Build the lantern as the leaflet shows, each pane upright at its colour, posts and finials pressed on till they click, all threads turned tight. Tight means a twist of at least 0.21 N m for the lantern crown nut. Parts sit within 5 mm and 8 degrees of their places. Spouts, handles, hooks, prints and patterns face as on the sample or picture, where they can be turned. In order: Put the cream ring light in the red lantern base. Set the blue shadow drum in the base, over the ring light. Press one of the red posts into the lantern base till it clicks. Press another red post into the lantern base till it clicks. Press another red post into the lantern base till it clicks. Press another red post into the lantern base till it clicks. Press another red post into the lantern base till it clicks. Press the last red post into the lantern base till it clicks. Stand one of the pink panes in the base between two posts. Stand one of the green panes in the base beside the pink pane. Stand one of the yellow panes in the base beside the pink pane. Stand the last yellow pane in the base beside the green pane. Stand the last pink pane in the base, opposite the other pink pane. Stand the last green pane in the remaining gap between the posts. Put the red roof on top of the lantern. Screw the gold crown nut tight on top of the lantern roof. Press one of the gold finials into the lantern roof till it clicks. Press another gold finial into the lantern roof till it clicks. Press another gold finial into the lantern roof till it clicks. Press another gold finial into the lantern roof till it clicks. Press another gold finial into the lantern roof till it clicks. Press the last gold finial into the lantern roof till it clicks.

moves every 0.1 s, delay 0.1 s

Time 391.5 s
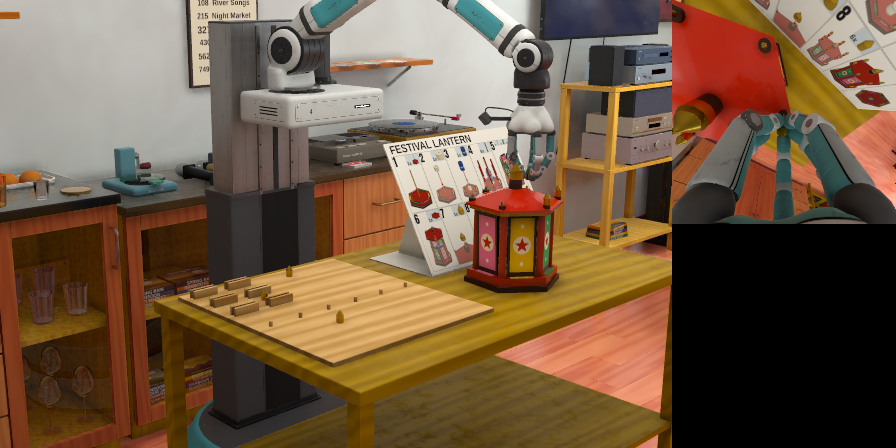C514 R602599758500600500589500545012t500486647i511496648m507511647r491512647l476492647e529485809

R498501500l505502500
Rl505501500
Rl505501500
Rl506502500
Rl506502500
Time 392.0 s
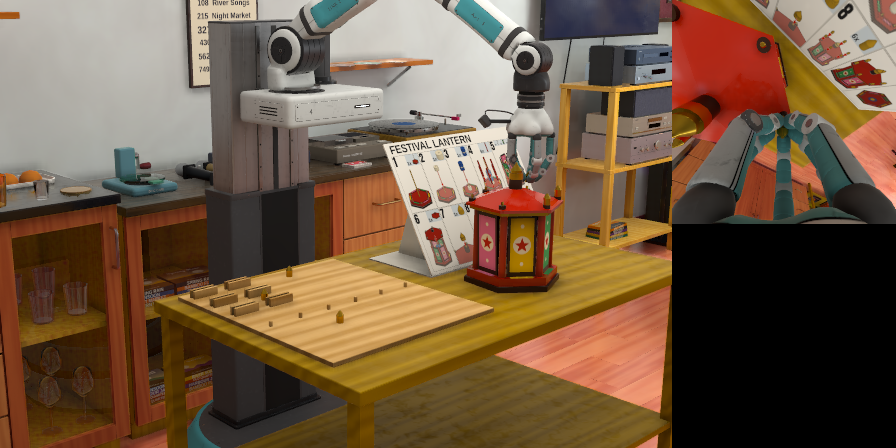C514 R602600758500600500589500545012t500486647i511496648m507511647r491512647l483494647e529486809

Rl506502499
R498499499i498501499m499498499r502498499l502501499
R497499499t500505497i492503495m495493496r505493496l506502496
Rt500509495i486505492m492488492r508489493l512504493
Rt500511494i482506489m490486490r510486490l515505491
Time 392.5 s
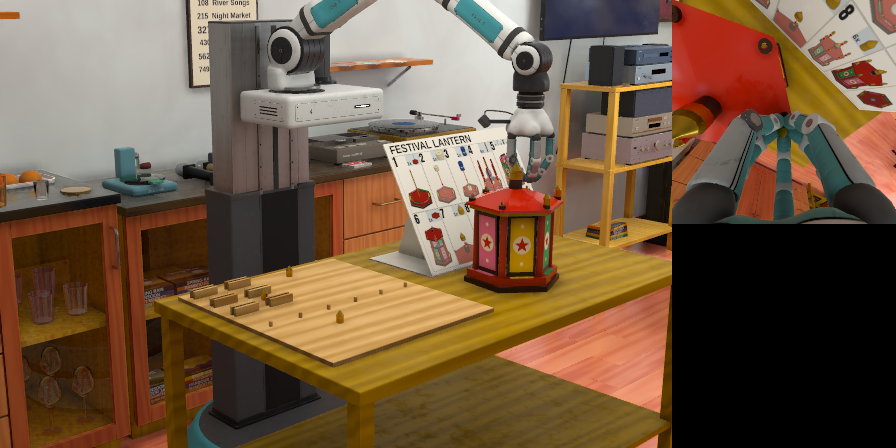C514 R601600757500600500589500545010t500487646i510496647m507510647r491511647l486495647e529485809

Ri483506490l515505491
hold
Rt500515491i477508483m487481484r514481484l522507485
Rt500519488i472510478m484476479r518476479l527509480
Rt500519487i472510477m484476478l527509479
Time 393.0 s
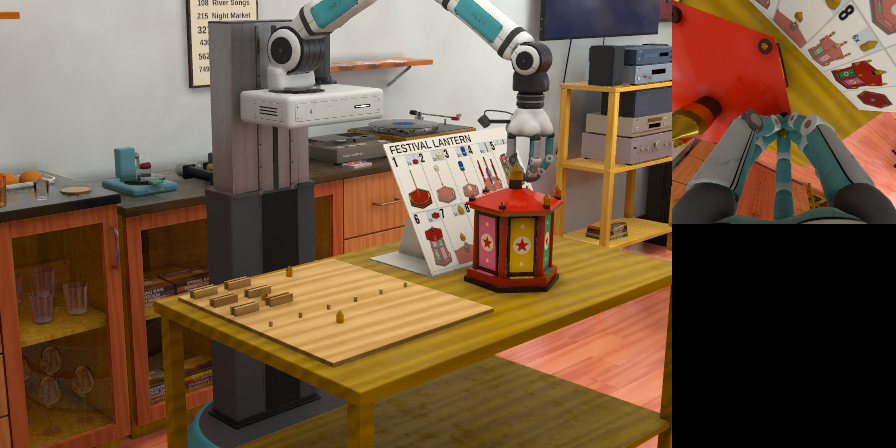C514 R601600757500600500589500545008t500489646i509497647m506509646r492511646l487496646e529485809

hold
Rt500519487i472508478r517476479
Ri472507478m484477479r516476479
hold
R498500501
R498503501
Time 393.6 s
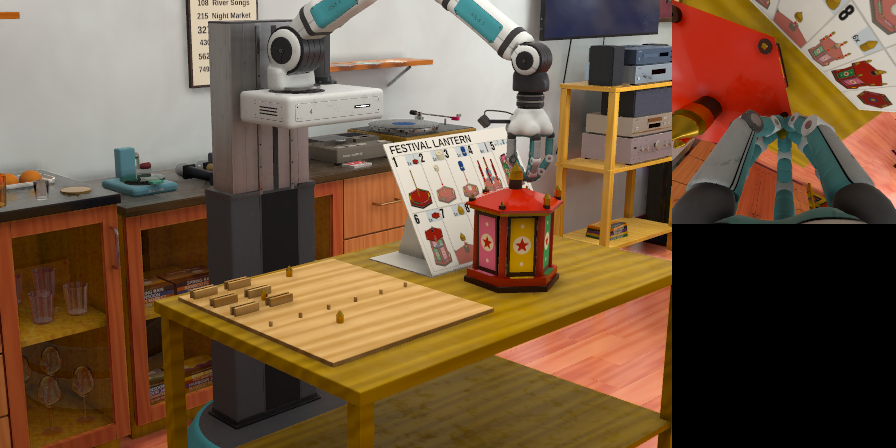C514 R601600757500600500589500545007t500489646i509498646m506509646r493511646l487495646e529485809

R498505501
R498505501r515475479l527510480
R498504501
R499503500
R499502500
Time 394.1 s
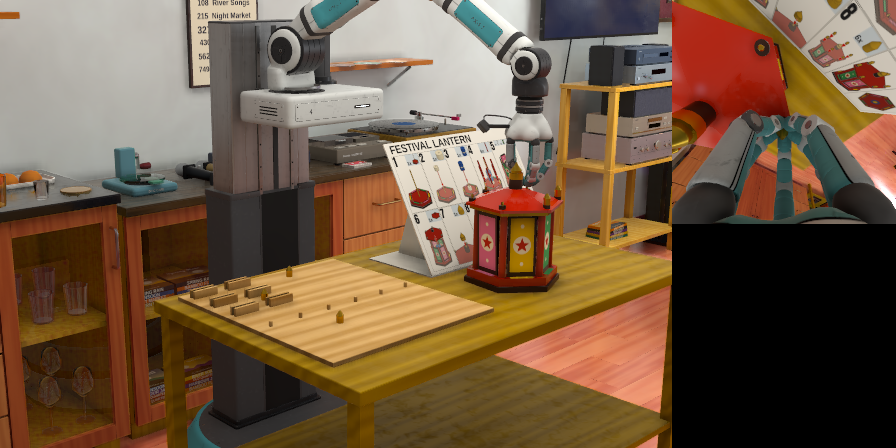C514 R601603758500600500589500545007t500489646i509498646m506509646r493511646l487496646e530487808

R498502500
R498502500
hold
Ri471506478r515475479
hold
hold
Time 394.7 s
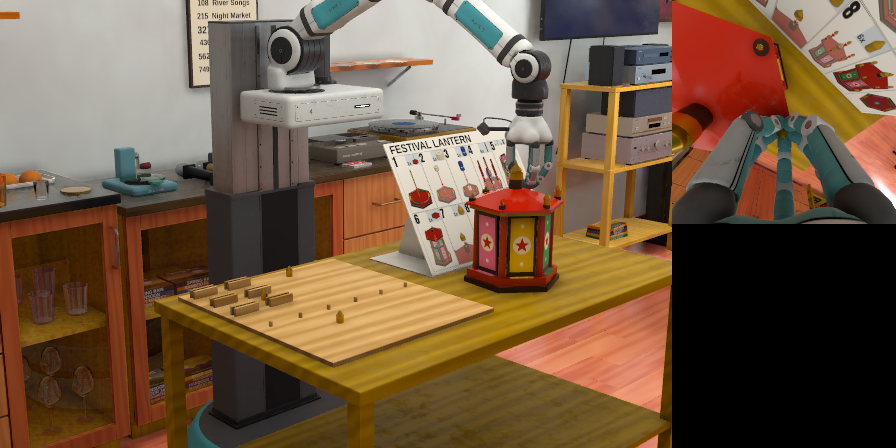C514 R601604758500600500589500545007t500489646i509498646m506508646r493511646l486496646e530487808

R499505500
R499511500
R498514500
R498516500i472508477r516476479l528509479
R498516500
R498514500
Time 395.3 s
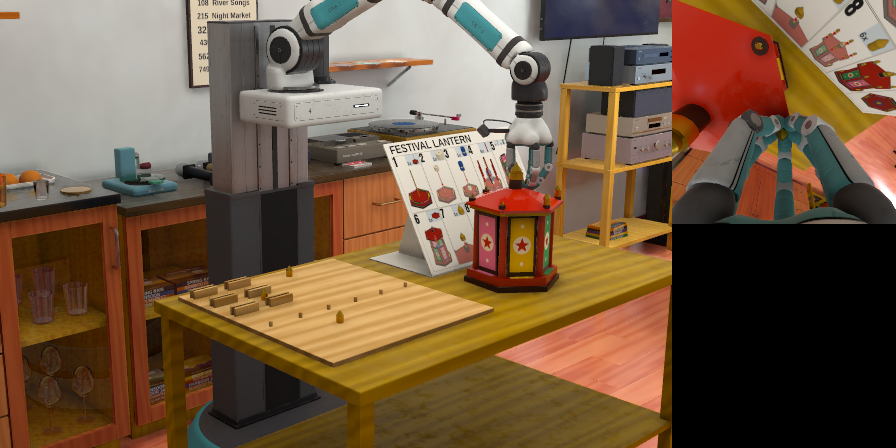C514 R601605758501600499589499545006t500489645i509499646m506508645r495511645l487497645e531488808

R498508500
R498501500
R498497500
R498495500
R498494500
